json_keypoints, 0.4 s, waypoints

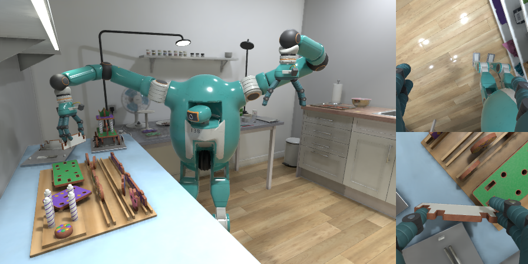R 257 -587 142, 4 17 -99, 100 -9 3, 82, tips 0 -52 145, 12 43 147, -12 51 147. L 316 314 299, 0 0 -100, 0 -100 0, 126, tips 0 75 145, 12 -74 147, -12 -74 147. Base. Camera 1250 3 414, -97 -3 -25, -3 100 0
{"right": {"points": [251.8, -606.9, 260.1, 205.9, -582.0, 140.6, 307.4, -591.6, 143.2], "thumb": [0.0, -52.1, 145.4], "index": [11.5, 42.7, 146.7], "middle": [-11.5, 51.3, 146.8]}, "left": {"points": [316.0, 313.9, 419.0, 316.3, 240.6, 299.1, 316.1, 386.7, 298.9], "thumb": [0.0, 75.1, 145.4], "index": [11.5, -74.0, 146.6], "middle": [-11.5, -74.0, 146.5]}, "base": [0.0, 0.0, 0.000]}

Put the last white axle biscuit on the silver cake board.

{"right": {"points": [234.6, -654.9, 243.8, 203.8, -620.1, 124.6, 285.7, -654.6, 126.5], "thumb": [0.0, -50.2, 145.4], "index": [11.5, 45.8, 146.7], "middle": [-11.5, 46.3, 146.7]}, "left": {"points": [316.4, 313.6, 419.0, 316.7, 240.3, 299.1, 316.5, 386.4, 298.9]}}
